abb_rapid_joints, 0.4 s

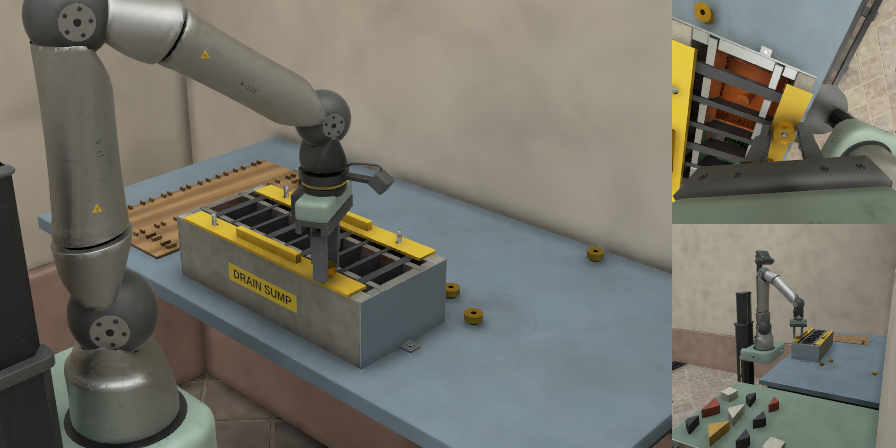R joints 37 -7 20 131 3 55 -135, 341 -84 126, 0 0 -100, -90 -44 0, 37. Torso joints 397. Base. Camera -528 -1011 777, 63 65 -42, 72 -70 -2
MoveAbsJ [37.0,-6.9,19.9,131.3,2.8,55.1,-135.3], vmax, fine, tool0;
g_MoveTo 36.6;
Set_torso [397.2];
Set_base [0.0,0.0,0.0];

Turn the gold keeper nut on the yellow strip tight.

MoveAbsJ [39.3,-6.9,22.1,131.2,3.2,55.2,-161.1], vmax, fine, tool0;
Set_base [0.0,0.2,0.0];
